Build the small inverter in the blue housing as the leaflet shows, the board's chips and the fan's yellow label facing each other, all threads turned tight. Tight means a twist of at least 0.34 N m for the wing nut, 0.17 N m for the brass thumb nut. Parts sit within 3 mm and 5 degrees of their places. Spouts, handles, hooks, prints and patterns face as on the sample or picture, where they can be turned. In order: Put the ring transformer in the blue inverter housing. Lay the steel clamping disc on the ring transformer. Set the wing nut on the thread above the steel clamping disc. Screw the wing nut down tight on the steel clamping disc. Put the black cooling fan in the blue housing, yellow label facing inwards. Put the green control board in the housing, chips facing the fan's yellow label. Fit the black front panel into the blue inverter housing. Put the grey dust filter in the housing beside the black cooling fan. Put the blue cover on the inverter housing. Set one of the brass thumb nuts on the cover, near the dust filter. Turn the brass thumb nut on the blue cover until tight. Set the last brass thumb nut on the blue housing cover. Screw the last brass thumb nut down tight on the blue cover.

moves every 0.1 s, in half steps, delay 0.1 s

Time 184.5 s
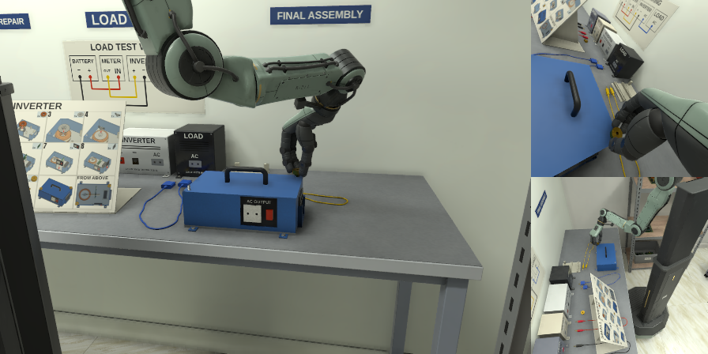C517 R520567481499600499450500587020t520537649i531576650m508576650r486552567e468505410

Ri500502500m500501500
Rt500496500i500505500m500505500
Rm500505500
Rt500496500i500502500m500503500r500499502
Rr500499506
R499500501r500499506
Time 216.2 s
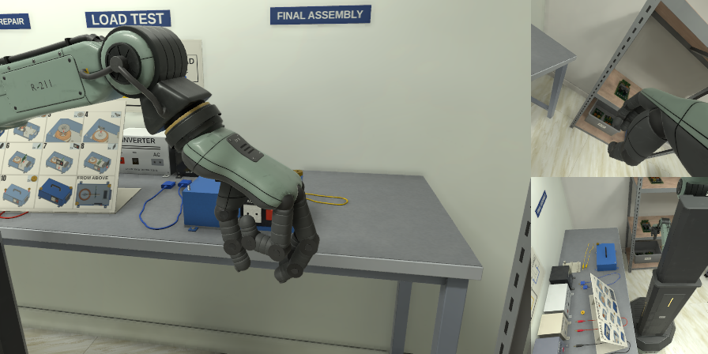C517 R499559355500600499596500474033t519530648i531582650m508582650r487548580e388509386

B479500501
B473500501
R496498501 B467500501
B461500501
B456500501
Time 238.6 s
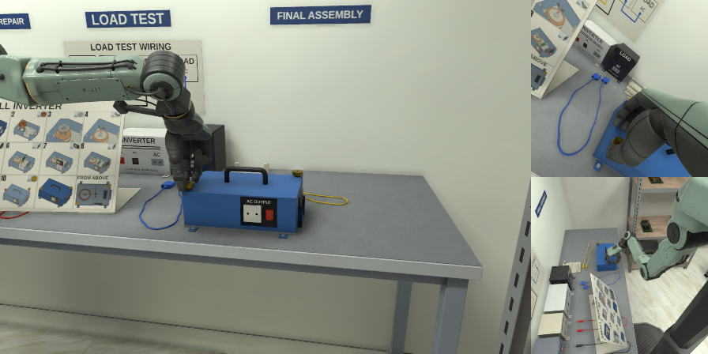C517 R455567462500600499517501599038t520524650i531581650m508581650r487548579e369504430

R513500523t500509499
R521500517t497509499
R527500509t493509499
R532500498
R529500488t489500499
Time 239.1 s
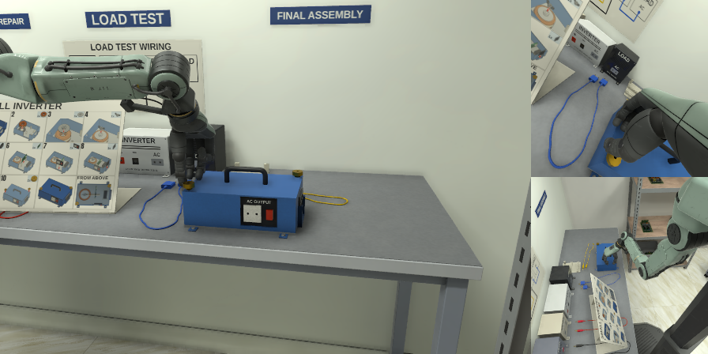C517 R457568467499600499517501598027t528535648i531581650m508581650r487548579e372503432

R520502477t490496500
R509502473t492492501
R497500472t495489502
R488500474t499488502
R481502482t502489502
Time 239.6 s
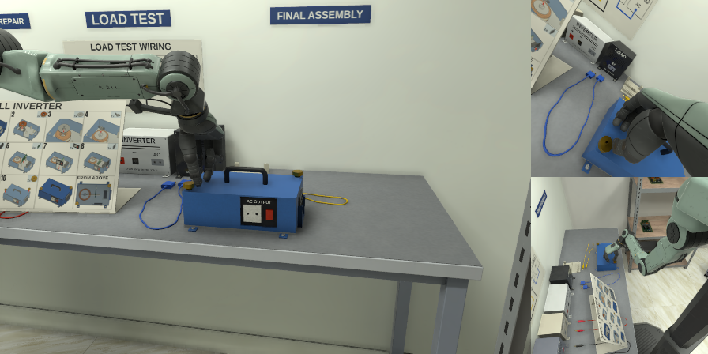C517 R461567463500600500517500599024t514538647i531581650m508581650r487548579e376501430

R474502489t506492502
R480502487t507496501
R489502483t507500501
R499500488t504503500
R499500496t501504500
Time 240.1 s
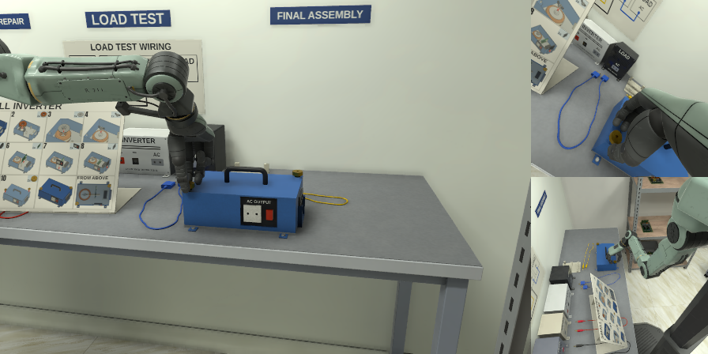C517 R457568458500600500517500599035t518526649i531581650m508581650r487548579e371503429

Rt500504499
R500500500
hold
R502500509
R502498516
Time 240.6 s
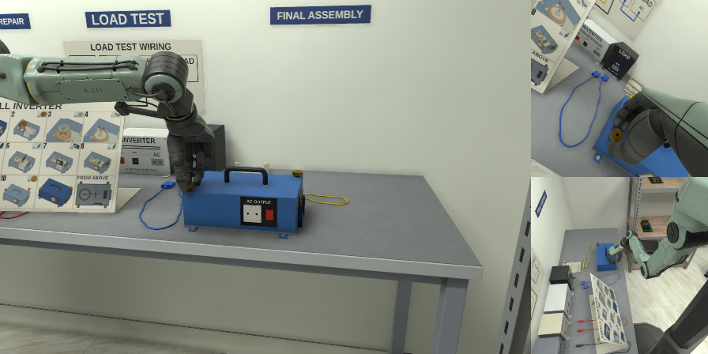C517 R457568458499600500517501599030t520531648i531581650m508581650r487548579e371503429

R495498516
R485500517t500504500
R485500519
R489500526t502509499
R501502527t501512499
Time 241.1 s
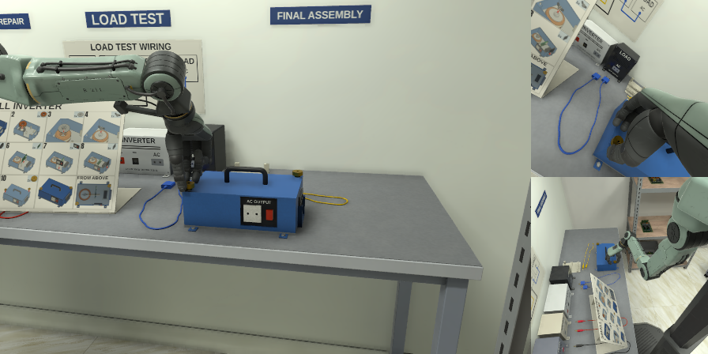C517 R455567461499600499517501599038t519524650i531581650m508581650r487548579e369504430

R512500526t499512498
R522500519t497511498
R530500510t494508498
R532500498t491503499
R526498488t492498500
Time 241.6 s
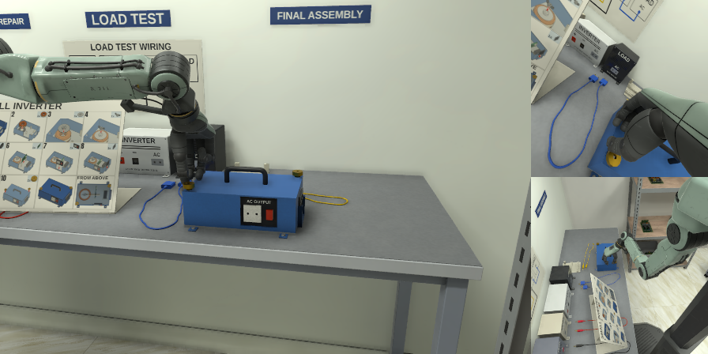C517 R457568467499600499517501599023t524539648i531581650m508581650r487548579e372503432

R515500481t494495501
R509500478t497492501
R499500476t499490502
R491502475t501489502
R480502480t503490502
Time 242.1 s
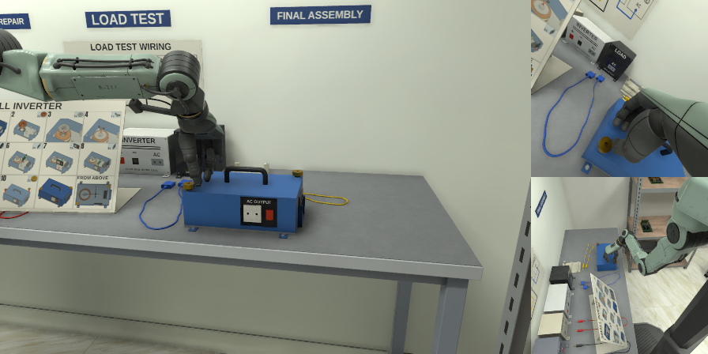C517 R461567463500600500517500599023t515538647i531581650m508581650r487548579e376501430

R473502488t506491502
R472504499t508495502
R475504509t508498501
R481502517t507502500
R487502523t505505499
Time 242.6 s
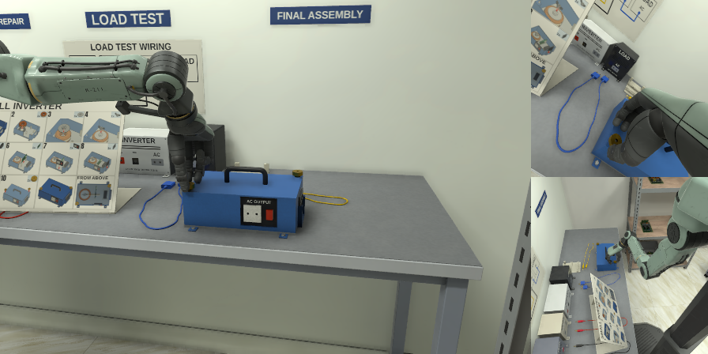C517 R456568461500600499517501599038t518524650i531581650m508581650r487548579e370503430

R498502524t503507499
R508500524t500509499
R519500521t498509499
R526500518t495510499
R531500504t492507499
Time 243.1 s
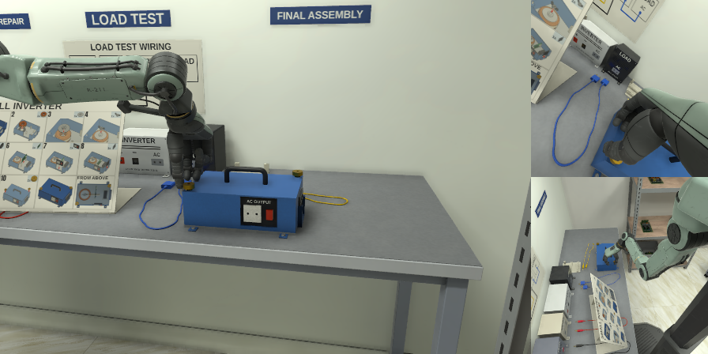C517 R455568467499600499517501599032t527529649i531581650m508581650r487548579e371503431

R533498490t490503499
R526500478t491498500
R517500472t493494500
R513500480t496492501
R515500491t499493501
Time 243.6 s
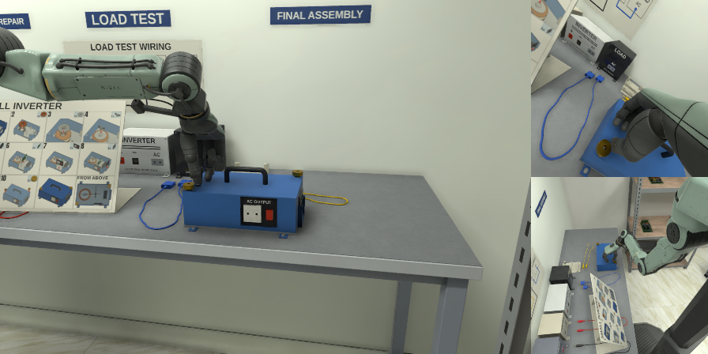C517 R462568464499600499517501599024t517538647i531581650m508581650r487548579e377500431

R507498482t502496501
R487500467t503499501
R468502472t503500500
R459500486
R470500498t501500500
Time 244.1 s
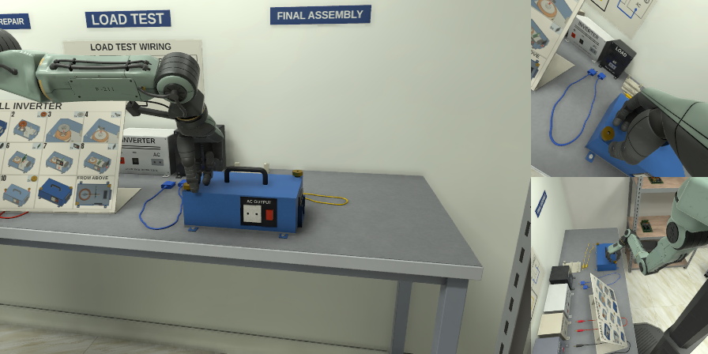C517 R460568458499600500517500599030t518531649i531581650m508581650r487548579e375501429

hold
hold
Rt500501500i500497500m500499500
Rt500505500i500494500m500495500
Ri500494499
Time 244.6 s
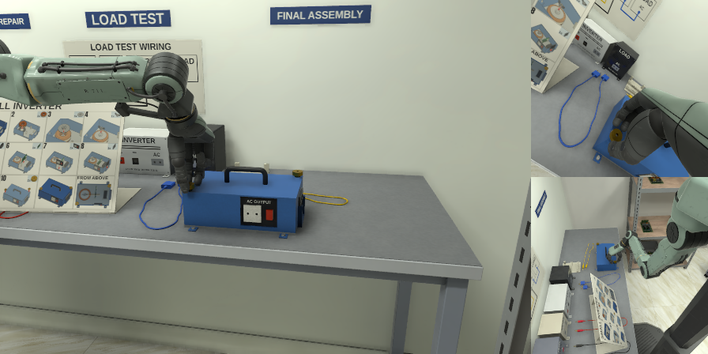C517 R457568458500600499517501599030t519532649i531580650m508581650r487548579e371503429

Rt501500500i500493499m500495500
Rt501499500i500494500m500495500
Rm500495500
Ri500502500m500495500
Rm500495500
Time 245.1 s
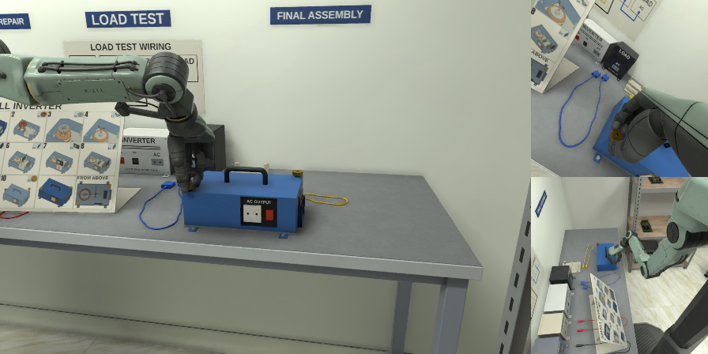C517 R457568458499600500517501599021t519532649i531571650m508572650r487548579e372503429

Rt500506499i500496499m500499499
Rt501516496i499490498m500495497r500500498
Rt502522494i498488497m499491495r500500496
Rt502519495i498490497
Rt502519495i498490497r500500496
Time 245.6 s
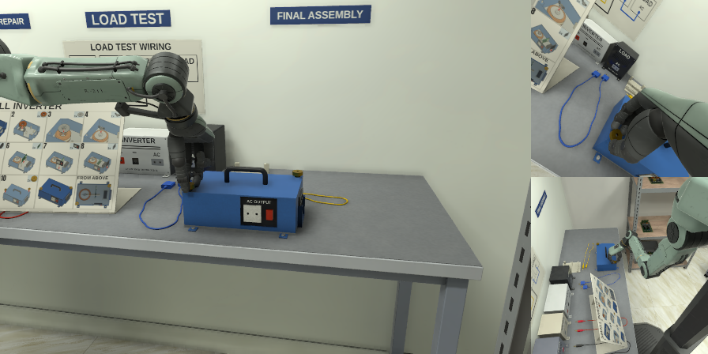C517 R457568458499600500517501599017t519534649i531571650m508571650r487548577e372503429

Rr500500497
Rt502520494i498489496m500491496r500500497
Rr500501497
hold
R500500500500502500500t503522494i498488496m500490496r500501497
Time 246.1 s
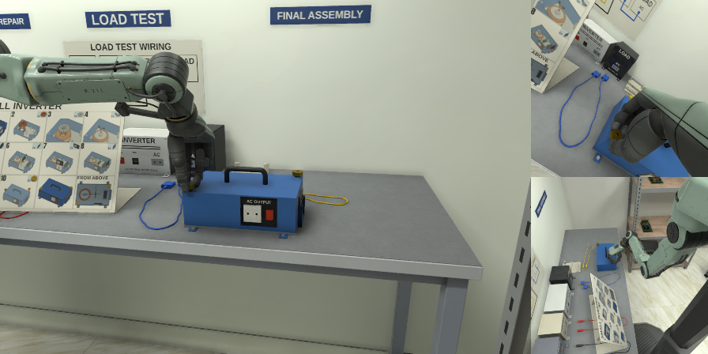C517 R457568458499600500517501599017t519535649i531570650m508571649r487549572e372503429

R500500500500514500500r500501497
R500500500500530500500t503523493
R500500500499550498500m499489495r500502498
R500500500499566498500t504526491i497487495m499488494
R500500500499570498500
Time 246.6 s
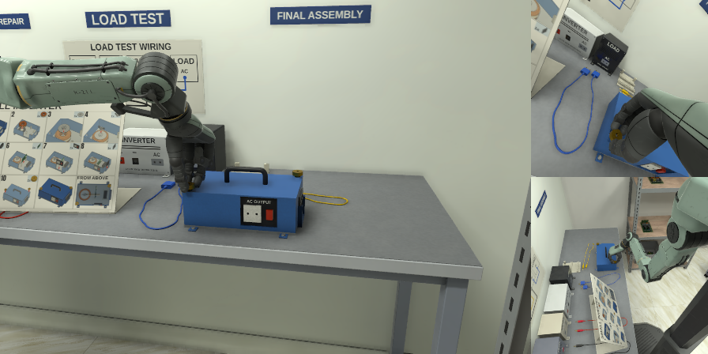C517 R457568458499600499539501592016t518535649i531569650m508571650r487551568e364505429

R502500499500566497500t506525492m499487494
R502500499500562497500t508525492
R502500499500558500500
R502500499500554500500
R500500497499554498500
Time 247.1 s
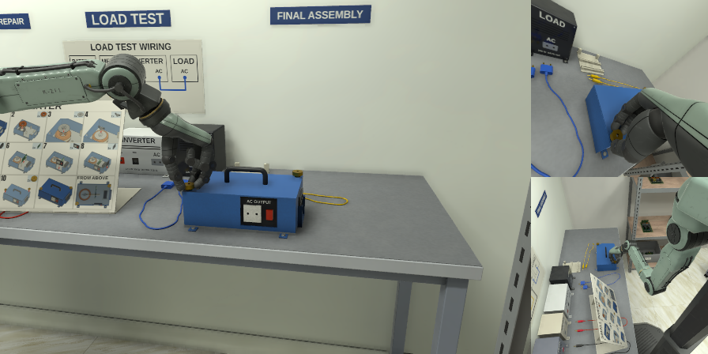C517 R457568458499600500585501552015t515536648i531568650m508572650r487552567e349509431

R500500497499552498500t511525492m499486494
R500500497500552500500
R500498497500552500500
R500498497498552501500
R500500497498552501500t514524492
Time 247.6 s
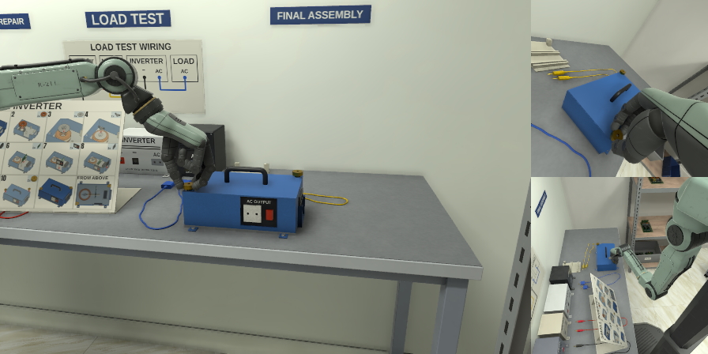C517 R457568458500600500600500505014t514537648i531568649m508572650r487552567e343510432

R500500497500548500500
R499498496500542500500
R499498496498530501500t516524492m499485493
R499500496498518501500
Rt517524492
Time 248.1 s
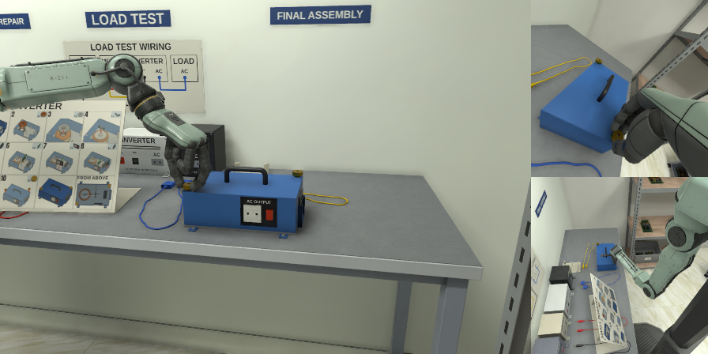C517 R457568458500600500594500467014t513537648i531567649m508572650r487552567e346509434

hold
Rt518525492m499484492
hold
R499500498500500500500
hold
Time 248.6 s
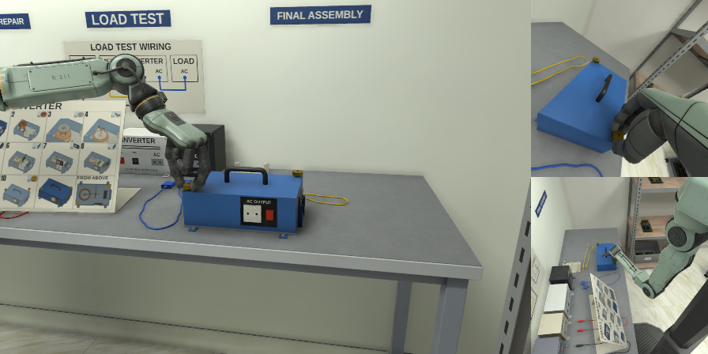C517 R457568458501600500593499464014t514536648i531566649m508572650r487552567e346509434

hold
hold
R500500500500500500500
hold
hold
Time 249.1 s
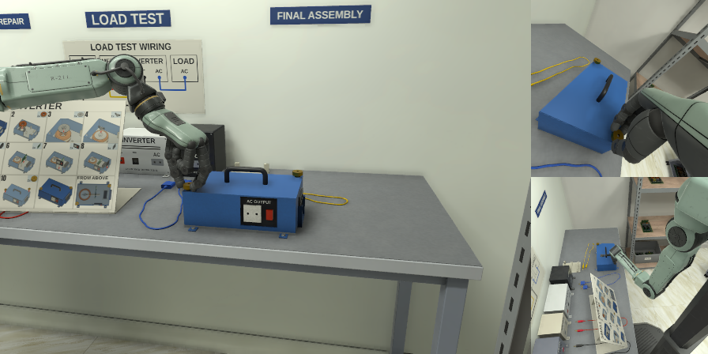C517 R457568458501600500594499466014t514536648i531566649m508572650r487552567e346509434

hold
Rt515523493m499485493
Rt508510498i499496498m500493497
Rt500499500i500501500m501500500
Rm500501500
Ri500501500
Rt502500500i500501500m499500500
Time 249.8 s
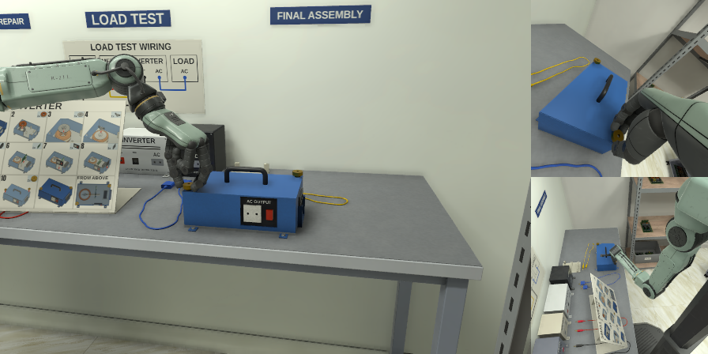C517 R457568458501600500594499466017t513534648i531567649m508574650r487552567e346509434

Rt502499500i500503500m500501500
Rt503495500i500508500m500506499r500499502
Rt505493500i499514500m500508499r500498506
Rt504496501i499513501m500505500r500497508
Rt503500501i500505501r500498508
R499494498500502500500t501503500m500499500r500499506
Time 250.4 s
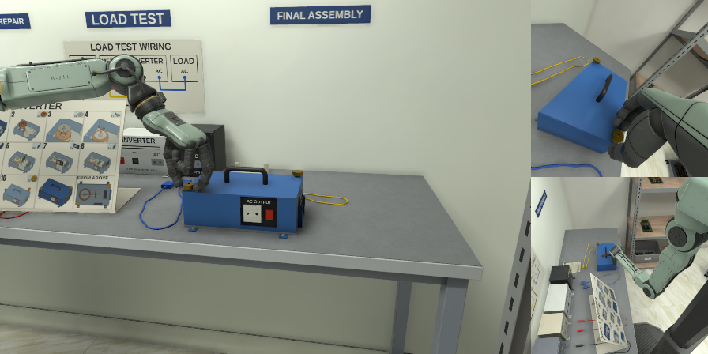C517 R457568458501600500594499465034t518528648i531581649m508582650r487549573e346509434

R499484496500504503500t501503500i500498500
R499462496500504503500r500500502
R502436499
R501422502
R501420502
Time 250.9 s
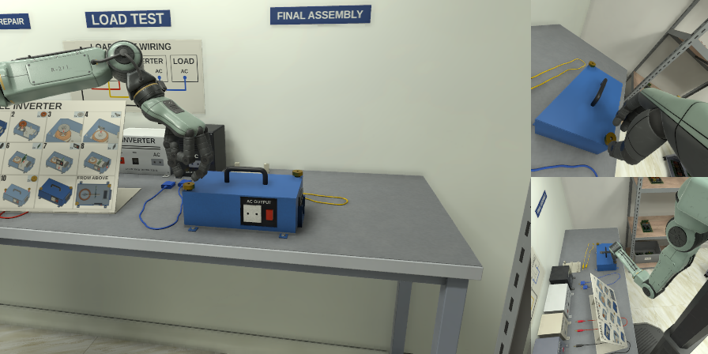C517 R457560457500600500593500463030t519531649i531581650m508581650r487548579e347509434

R500438500
R500464500
R500484500
hold
hold
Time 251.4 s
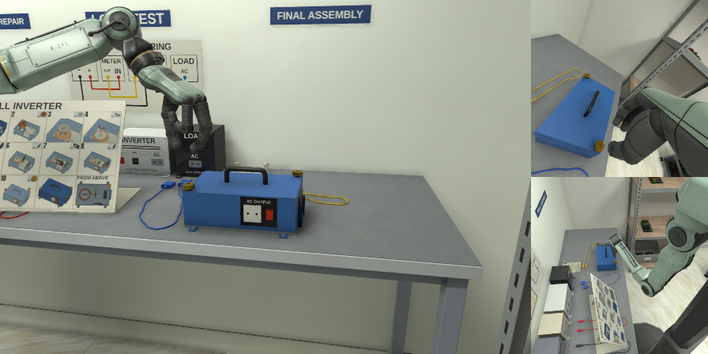C517 R457546458500600500593500463030t519531649i531581650m508581650r487548579e349509435

hold
hold
hold
hold
hold
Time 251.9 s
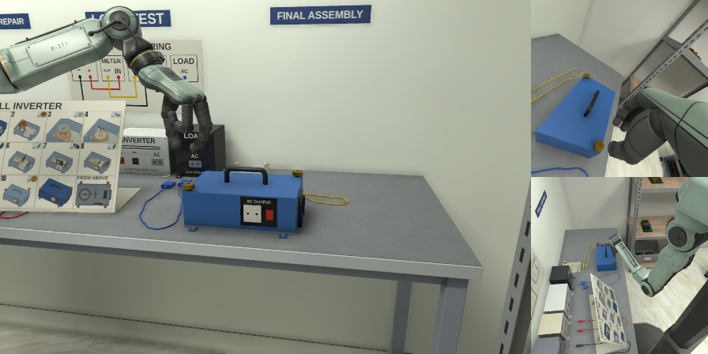C517 R457546458500600500593500463030t519531649i531581650m508581650r487548579e349509435

hold
hold
hold
hold
hold
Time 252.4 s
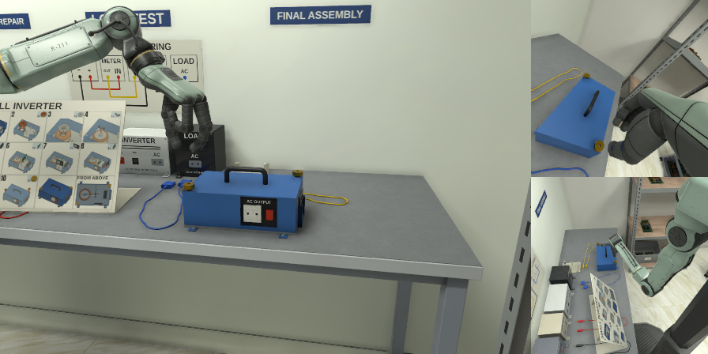C517 R457546458500600500593500463030t519531649i531581650m508581650r487548579e349509435

done
